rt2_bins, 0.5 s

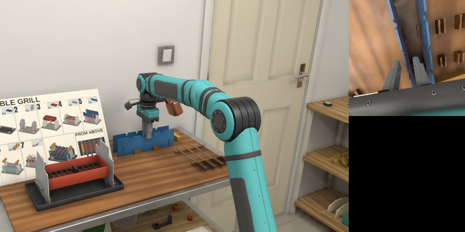R 875 6 88, 0 0 -100, 100 4 0, 26. Camera -498 699 742, 81 -48 -35, -50 -87 6

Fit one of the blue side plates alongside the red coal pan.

0 128 128 127 128 128 128 196
